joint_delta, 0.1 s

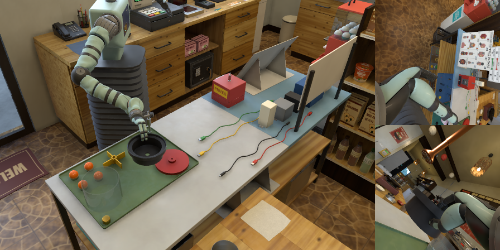R joints -26 63 7 89 -11 -72 132, 265 -773 165, 23 -72 -65, 19 -62 76, 5, tips 12 29 104, 20 47 105, 5 46 105. L joints -38 71 50 138 133 -68 136, 298 299 375, 36 -93 -8, -39 -23 89, 81, tips 13 10 103, 18 -89 104, 3 -90 105. Torso joints 342. Base. Camera 473 -1816 1063, -2 79 -62, 100 2 1

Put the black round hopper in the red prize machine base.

R479511524597533460464495t502509497i499496499m500496498 L500499499500499500499500m500500500 B500500500
